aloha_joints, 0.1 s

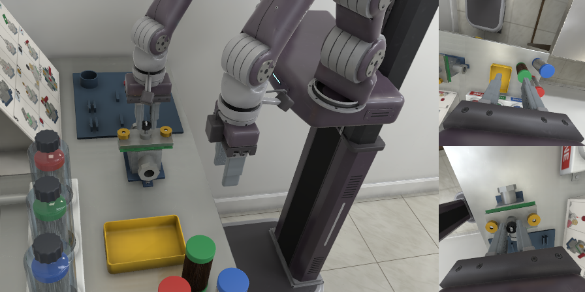R joints -33 41 26 72 0 40 123, 452 70 985, 0 0 -100, 100 0 0, 22. L joints 31 19 5 117 -1 39 -29, 357 367 1112, 0 0 -100, -2 100 0, 43. Torso joints 822. Base. Camera 607 945 1698, -28 -71 -65, -96 25 14
[0.536, 0.332, 0.088, 2.046, -0.009, 0.676, -0.514, 0.46, -0.583, 0.723, 0.457, 1.254, 0.001, 0.705, 2.149, 0.23, 0.822, 0.000, 0.000, 0.000]

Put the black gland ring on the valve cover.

[0.536, 0.332, 0.088, 2.046, -0.009, 0.676, -0.514, 0.46, -0.582, 0.734, 0.459, 1.248, 0.002, 0.695, 2.148, 0.00, 0.822, 0.000, 0.000, 0.000]
